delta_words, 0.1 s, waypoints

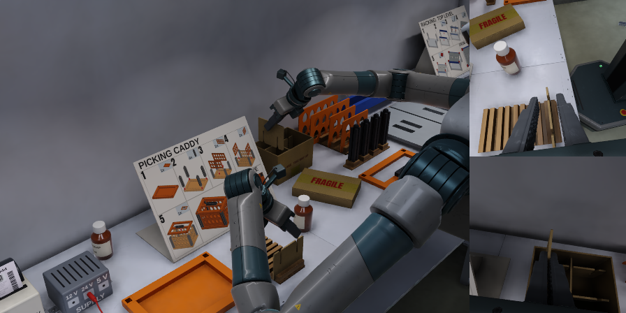R 96 789 1602, -44 77 46, 72 0 69, 3. L 121 841 1101, 46 78 42, 68 -1 -73, 30. Base. Camera 985, -1 49 87, 100 3 0

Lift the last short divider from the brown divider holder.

R down 18 near 1 tipaway 0 close 3 L down 25 tipaway 0 B500500500
